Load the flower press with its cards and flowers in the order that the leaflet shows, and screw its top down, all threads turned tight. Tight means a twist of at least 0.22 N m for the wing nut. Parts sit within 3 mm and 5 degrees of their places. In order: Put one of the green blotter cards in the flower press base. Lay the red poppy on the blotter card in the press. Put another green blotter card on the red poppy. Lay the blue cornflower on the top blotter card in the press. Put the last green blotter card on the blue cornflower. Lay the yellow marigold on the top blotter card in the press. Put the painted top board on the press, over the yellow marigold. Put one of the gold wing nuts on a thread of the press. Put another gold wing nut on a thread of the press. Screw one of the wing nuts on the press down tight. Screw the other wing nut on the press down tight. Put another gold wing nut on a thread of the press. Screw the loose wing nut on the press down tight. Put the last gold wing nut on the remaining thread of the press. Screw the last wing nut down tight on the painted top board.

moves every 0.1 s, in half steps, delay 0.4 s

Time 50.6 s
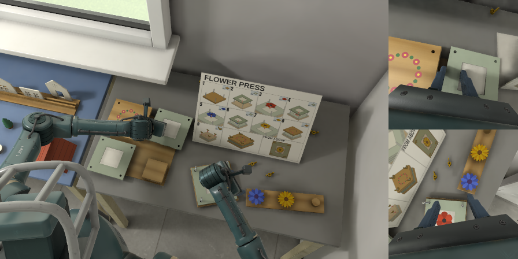C565 R540817355544588516534500406065e546782277 L466831418516584552595500470035e385768382

R522500490500520500500 L500498500
R510500495 L500492500
L500484500
L500472500
L500462500
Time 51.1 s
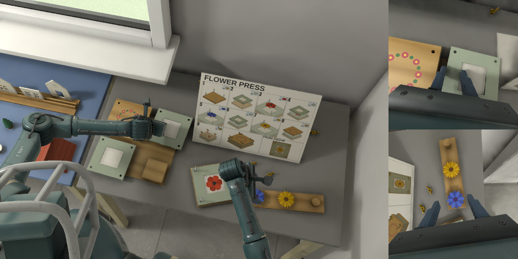C565 R554817349546589498495500400065e547781278 L466831418516584552595500470035e385768382

L499456502
L500458500
L500468500e498478508
L500478500
L500490500
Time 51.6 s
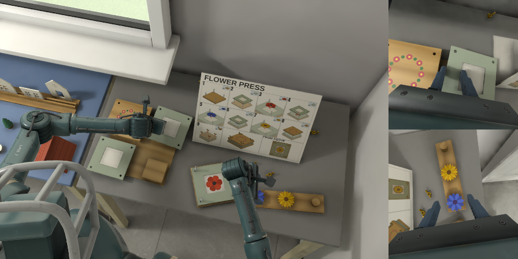C565 R555817349546589496491500400065e547781278 L465826418516584552595500470035e384766383

hold
hold
L500498487
L496494472500502500500
L492490447500504500500
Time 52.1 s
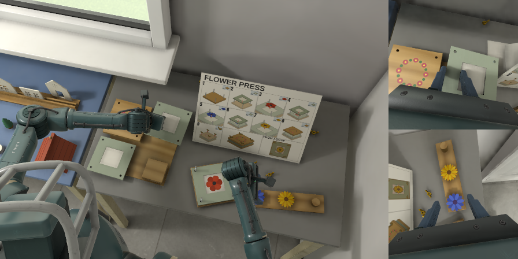C565 R555817349546589496491500400065e547781278 L465818418516584552595500470035e383761384

L490486426500506500500
L497484411498510499500
L509486411498518499500
L535492421498532499500
L561498433498544499500
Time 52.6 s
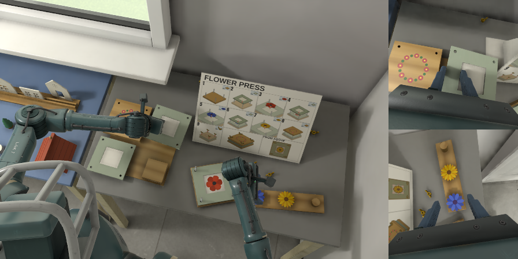C565 R555817349546589496491500400065e547781278 L465816410517584551595500468035e381762384

L584504445498554499500
L595506450496562499500
L599506453497564497500
L599506453497564497500
L596508455497562497500
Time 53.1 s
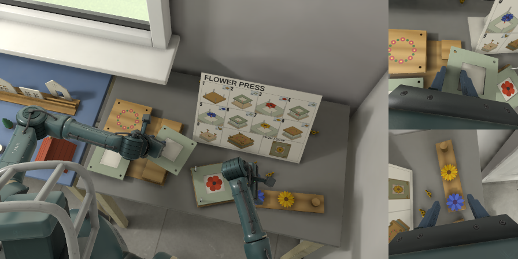C565 R555817349546589496491500400065e547781278 L471814391528585545585499448035e383762384

L589508457499560497500
L570510465499548497500
L550510476499534497500
L527510488499518497500
L512508495
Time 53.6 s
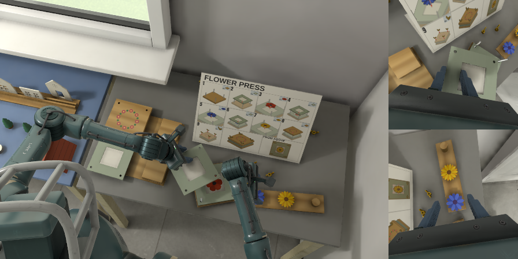C565 R555817349546589496491500400065e547781278 L497816379549585520544496410035e398760382

L502506501500502500500
L500502500
hold
hold
hold
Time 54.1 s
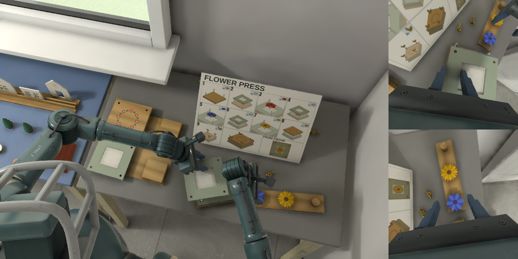C565 R555817349546589496491500400065e547781278 L509819373554584505518494402035e406761380

L510502501500498500500
L523504501498498499500
L534506500498498499500
L535506503499496497500
L527508502
L514508502
L506508502
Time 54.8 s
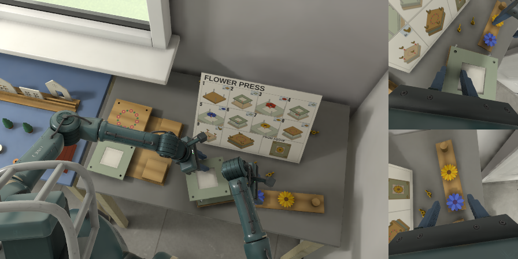C565 R555817349546589496491500400065e547781278 L511819373554584505518494402035e408761379

L503508499
L502506501
L502504501
L499504502
hold
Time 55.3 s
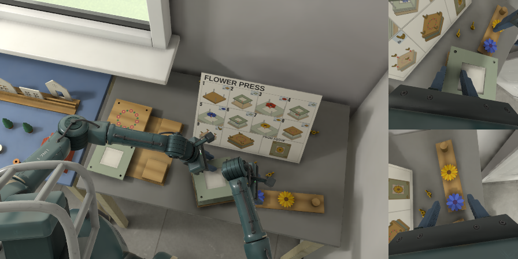C565 R555817349546589496491500400065e547781278 L517821374554584505520493402035e414762376

L496502501
L497500497
hold
L503502497
L504502499
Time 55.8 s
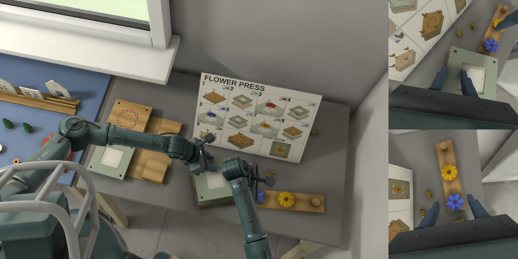C565 R555817349546589496491500400065e547781278 L517823374554584505520493402035e414763376

L504502501
L499504502
L497508501
L497510501
L499510502
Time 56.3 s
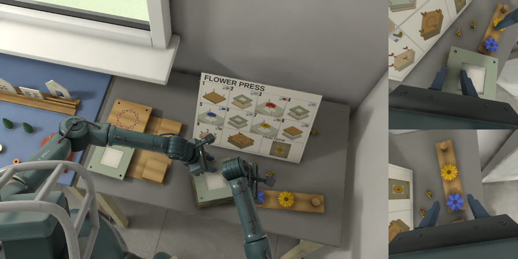C565 R555817349546589496491500400065e547781278 L517823374554584505520493402035e414763375

L500506500
hold
hold
L500508500
L500514500
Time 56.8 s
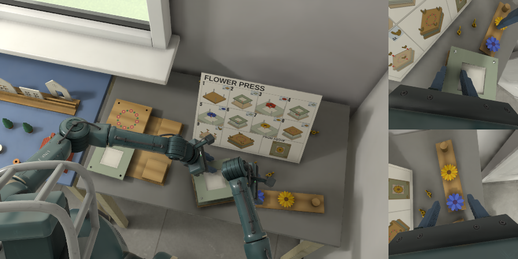C565 R555817349546589496491500400065e547781278 L517825374554584505520493402035e414764375

L500522500
L500526500
L500522500
L500512500500500500511
L500504500
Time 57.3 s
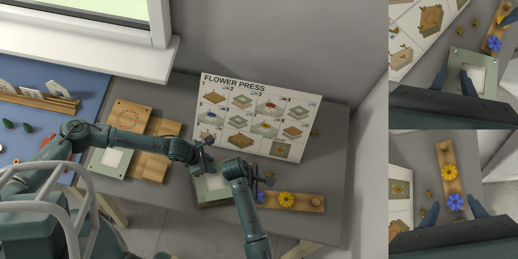C565 R555817349546589496491500400065e547781278 L517827374554584505520493402035e414766374

L500502500
L500502500
hold
hold
hold
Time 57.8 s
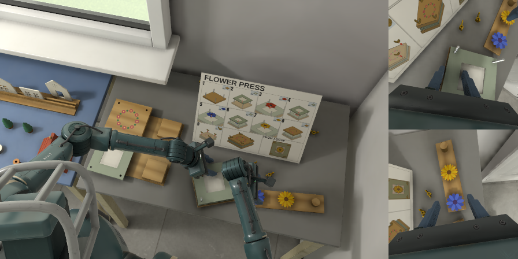C565 R555817349546589496491500400065e547781278 L517831374554584505520493402046e414767373

R502508501 L500490500
R502516501 L500480500
R500530500 L497464501
R500538500 L491454501500498500500
R500542500 L474452504500492500500
R502540501 L453460508499486502500
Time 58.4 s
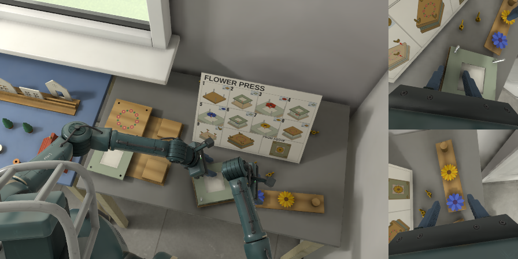C565 R555818349546589496491500400065e547781277 L517831374554584505520493402046e414767373

R500532500 L428474515499478502500
R500526500 L407488517499470504500
R500518500 L393496519501466504500
R500512500500502500489 L389500520501466504500
R500508500 L386502521499466504500
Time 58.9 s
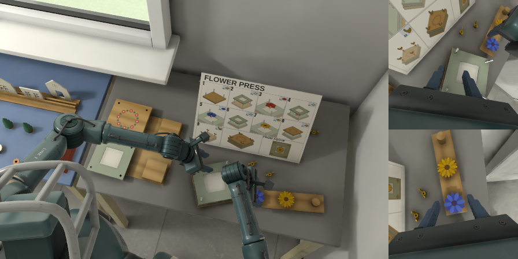C565 R556827349546589496491500400065e545784276 L511820375554584508525493403046e409762378

L386504521499466504500
L387504519499464504500
L387502519499464504500
L386502521499466504500
L386502521501466504500
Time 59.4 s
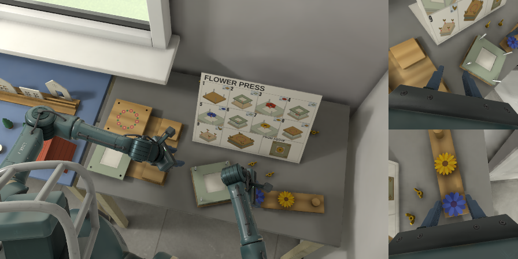C565 R556832349546589496490500400054e544785276 L481818380546585525555495417046e381762384

L385502518501464504500
R500496500 L385502518498464506500
R500490500 L385502520498466506500
R500482500 L387502519501466504500
R500470500 L398502516501468504500
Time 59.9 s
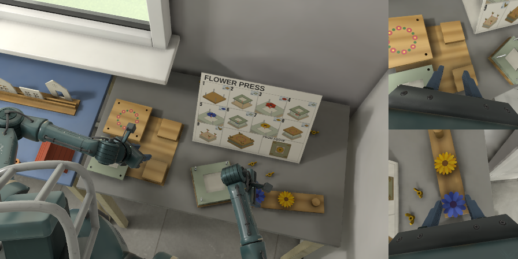C565 R556832349546589496490500400054e544785276 L454818384535586536576496436046e363761382

R500458500 L412500514499472504500
R500452500 L436500509499482502500
R500452500 L460502506499488502500
R500462500 L482502503
R502476501
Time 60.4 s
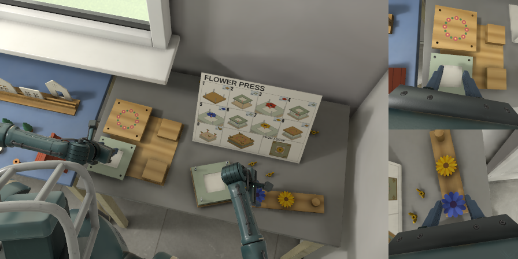C565 R556828349546589496490500400054e545784277 L424818388519587545593499463046e341758374

R500488500
hold
hold
hold
R491502503500494500500
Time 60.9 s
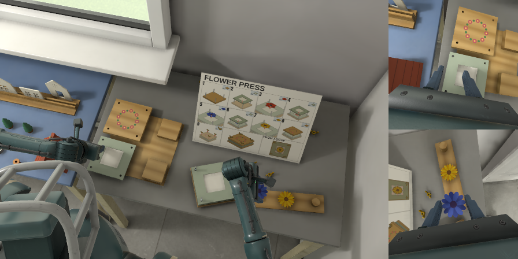C565 R556817349546589496490500400054e547781278 L414818389513588546596500472046e334755370

R479502508500486500500
R462502515500474500500
R445500522500464500500
R428500528500452500500
R416500532500446500500
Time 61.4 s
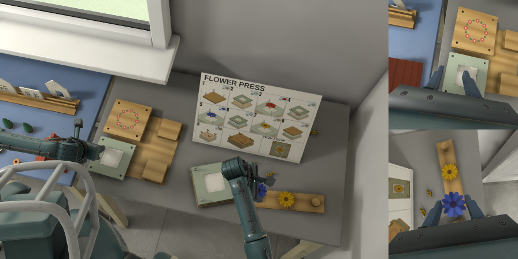C565 R554817349546589498495500400054e546781278 L414818389513588546596501472046e334755370

R409502534500444500500
R412504533499444502500
R424510528499450502500
R436516522500460500500
R455524515500474500500
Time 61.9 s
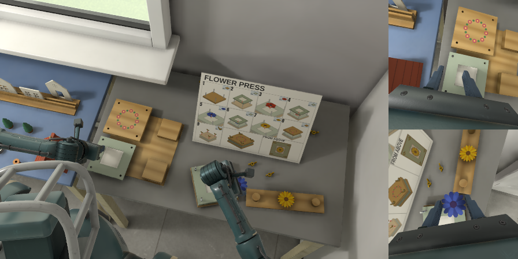C565 R537817356544588515532500405054e545782279 L414818389513588546596501472046e334755370

R476526509500484500500
R491524503
R497516501
R500508500
hold
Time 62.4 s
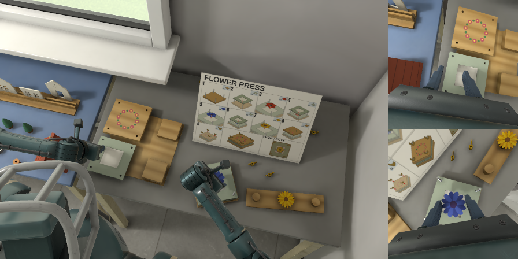C565 R520821361536588530564500423054e543784283 L414818389513588546596501472046e334755370

hold
R500500500
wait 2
R499506502
R501512503
R501518503
R501520503
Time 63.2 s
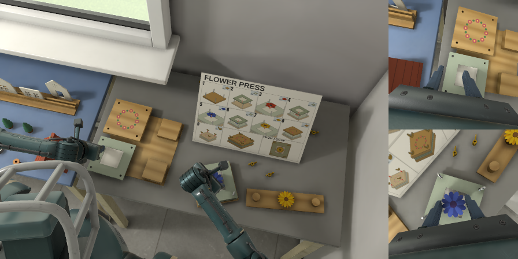C565 R519824362536588531565500424054e542785283 L414818389513588546596501472046e334755370

R499518502
R499512502500500500506
R502506501
R502504501
hold
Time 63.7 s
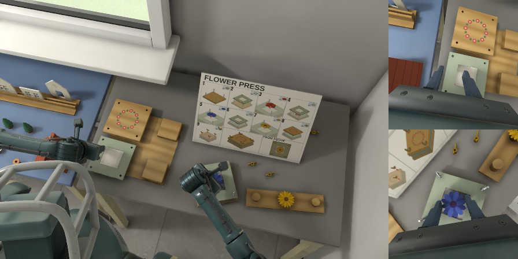C565 R519828362536588530565500424054e541786282 L414818389513588546596501472046e334755370

R500500500
hold
hold
R500492500 L500508500
R500482500 L500520500
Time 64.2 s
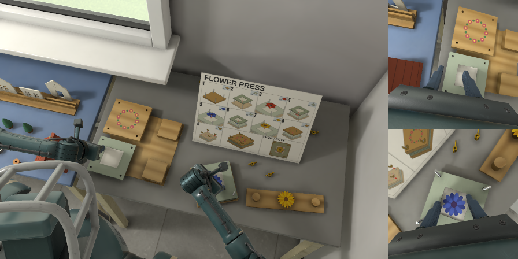C565 R519829363536588530565500424060e541786282 L414818389513588546596501472046e334755370

R503468499 L498536499500498500500
R509458497500502500500 L498544499
R525456493500510500500 L500542500
R545462489500518500505e513488492 L500536500
R571474482500526500500e517488480 L500526500
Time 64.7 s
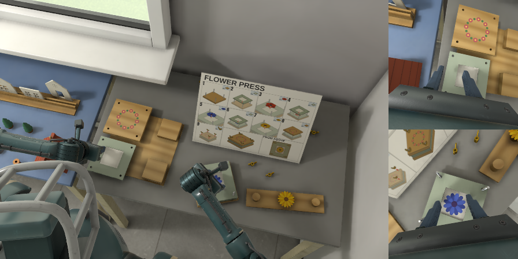C565 R520826362536588531565500424060e542785283 L414822389513588546596501473046e335757370

R589488476500534500500 L501516498500500500485e503502503
R601496471500538500500 L500508500
R604498470500538500500
R606498470501540498500
R606500470501540498500
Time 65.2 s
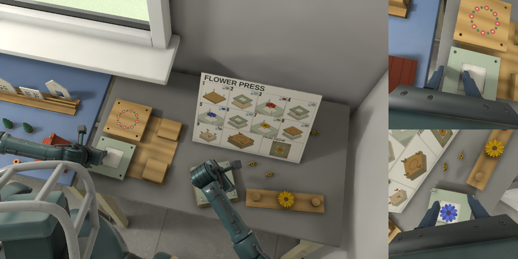C565 R531817360540588525553500415065e545782281 L414830389512588546596501473046e336760370

R604500470501540498500
R601498471501538498500
R592498474501536498500
R578498478500530500500 L500498500
R555500484500520500500 L500492500
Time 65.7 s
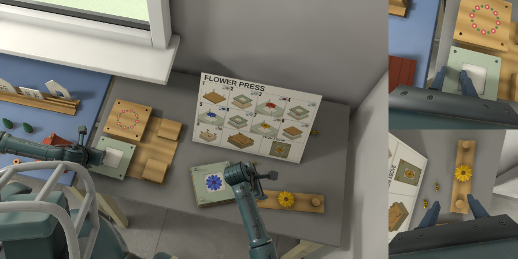C565 R562817351546588508516500401065e551777273 L414831389513588547596501473034e336760370

R535498490500514500500 L500484500
R516500495 L500472500
L500462500
L500458500
L500458500
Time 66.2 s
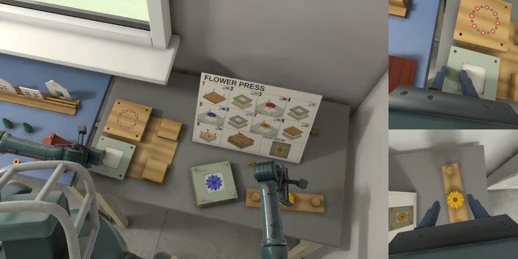C565 R580817346547588496492500400065e552774273 L414829389512588546596501473034e336759370

L502468501
L500480500
L499490502
hold
hold
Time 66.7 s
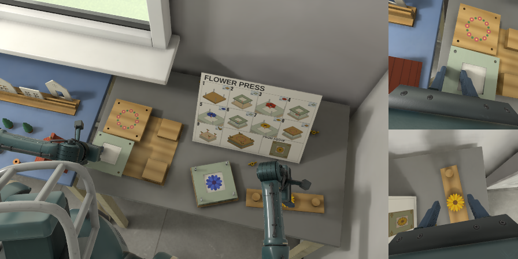C565 R581817346547588496491500400065e552774273 L414819389512588546596501473034e335755370

hold
L516500497500504500500
L535500494501510498500
L564498489501520498500
L587498483498530499500
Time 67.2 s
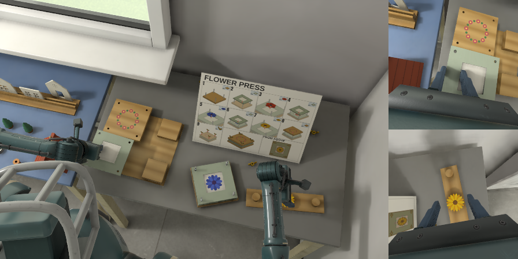C565 R581817346547588496491500400065e552774273 L414818389512588546596501473034e334755370

L607498481498536499500
L615498480499540497500
L618498478499540497500e590506533
L616498478499540497500
L616496478499540497500
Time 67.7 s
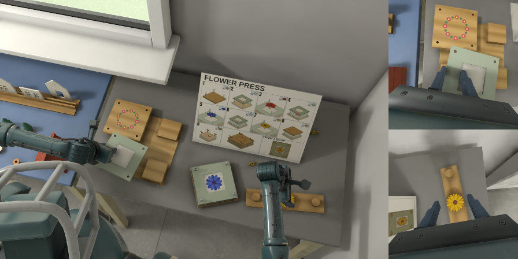C565 R581817346547588496491500400065e552774273 L429818387520588543590500457034e343758375

L616496478499540497500
L616498478499540497500
L616498478498540499500
L617498476498540499500
L614496477499538497500
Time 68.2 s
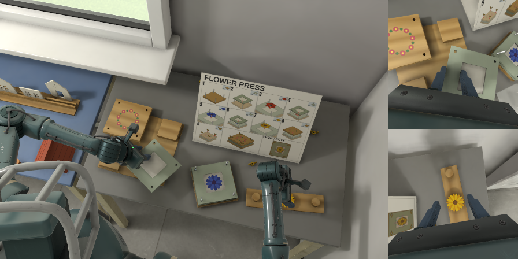C565 R581817346547588496491500400065e552774273 L464817381537588529566497425034e372760384

L612498479499538497500
L605498481499536497500
L585502483501530498500
L561506488501522498500
L533508496501512498500
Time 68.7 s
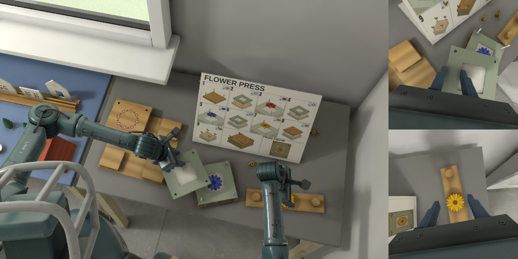C565 R581817346547588496491500400065e552774273 L495817376545588512535495406034e397759383

L513508500
hold
L500502500
hold
hold
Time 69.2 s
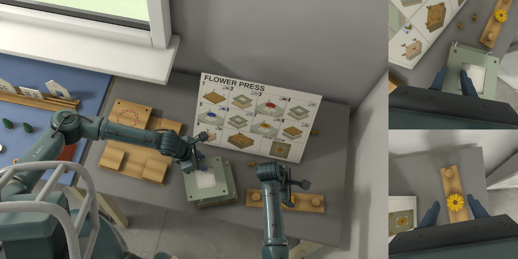C565 R581817346547588496491500400065e552774273 L509818373548588504518495402034e409759379

hold
L510502501498500499500
L523504501
L534506500498498499500
L535506501
L527508502
L516510503498500499500
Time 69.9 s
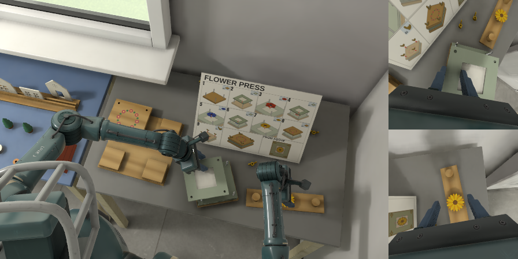C565 R581817346547588496491500400065e552774273 L510819373548588503518494402034e411760378

L506510502
L502508501500500500500
L502506501
L502506501
hold
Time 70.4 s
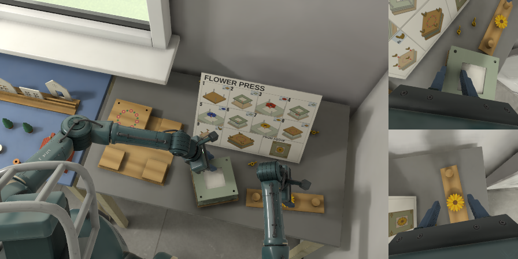C565 R581817346547588496491500400065e552774273 L517821374548587503519493402034e416761375

L497502501
hold
L496500499
L499500496
L501502496
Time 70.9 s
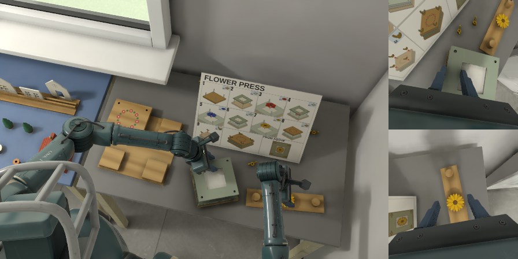C565 R581817346547588496491500400065e552774273 L517823374548587503519493402034e417762374

L504502499
L503502503
L501504503
L498508499
L498510499
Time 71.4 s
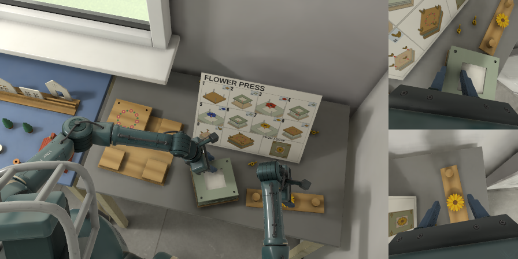C565 R581817346547588496491500400065e552774273 L517823373548587503519493402034e417762375

L498510499
L500508500
hold
L500500500
hold
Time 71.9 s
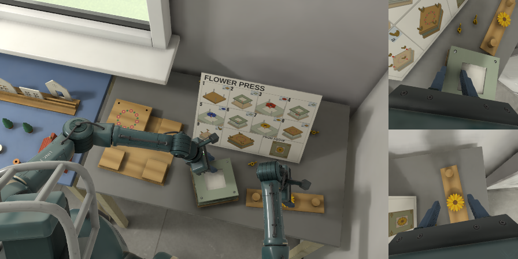C565 R581817346547588496491500400065e552774273 L517825374548587503519493402034e417763374

hold
L499504502
L500510500
L500516500
L500518500
L500514500
